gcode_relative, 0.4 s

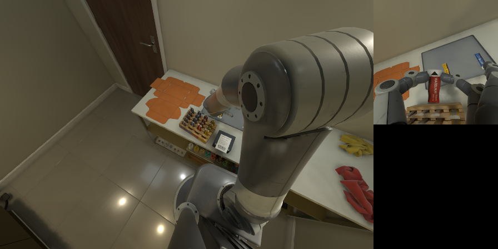R 576 201 1054, 76 -5 -64, -30 -90 -30, 23, tips 0 -26 158, 30 113 165, 0 20 160, -30 115 165. Base. Camera 0 184 1658, 45 21 -87, 41 -91 0

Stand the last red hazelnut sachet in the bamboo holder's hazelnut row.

G91 G1 X-106.1 Y42.3 Z5.6 A-17.3 B-14.2 C6.8 S8.1
